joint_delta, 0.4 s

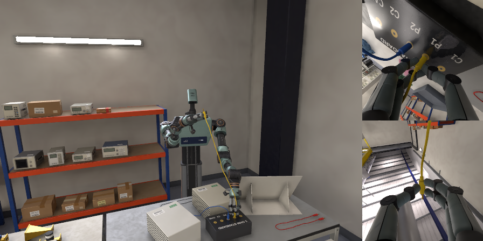R joints 79 -7 53 57 -33 -133, 824 -46 747, 77 54 35, -58 82 0, 5, tips 0 -12 144, 12 10 145, -12 10 145. L joints 45 -5 51 2 -61 -47, 765 164 118, 56 -11 -82, -52 72 -45, 0, tips 0 5 143, 12 -15 148, -12 1 143. Torso joints 823. Base. Camera 1921 -250 939, -98 8 -19, 8 100 -2

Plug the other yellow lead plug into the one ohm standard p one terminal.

R506500485510505489495t500521490i500482491m500482492 L505503465501522498500t500482489i500524490m500509495 B500500500
